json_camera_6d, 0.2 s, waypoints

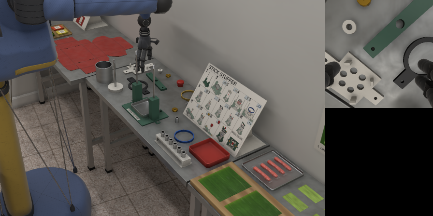R -101 -266 2625, -1 84 55, -33 51 -79, 130, tips 0 -77 176, 15 76 178, -15 76 178. Base. Camera 1330, 1 -83 -56
{"arm": {"position": [-0.101, -0.266, 2.625], "rotation": [0.944, 0.185, -0.273, -0.329, 0.514, -0.792], "gripper": 0.130, "thumb": [0.000, -0.077, 0.176], "index": [0.015, 0.076, 0.178], "middle": [-0.015, 0.076, 0.178]}, "base": [0.000, 0.000, 0.000]}

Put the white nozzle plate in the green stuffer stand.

{"arm": {"position": [-0.126, -0.290, 2.667], "rotation": [0.944, 0.184, -0.275, -0.330, 0.519, -0.788], "gripper": 0.131, "thumb": [0.000, -0.077, 0.176], "index": [0.015, 0.076, 0.178], "middle": [-0.015, 0.076, 0.178]}, "base": [0.000, 0.000, 0.000]}
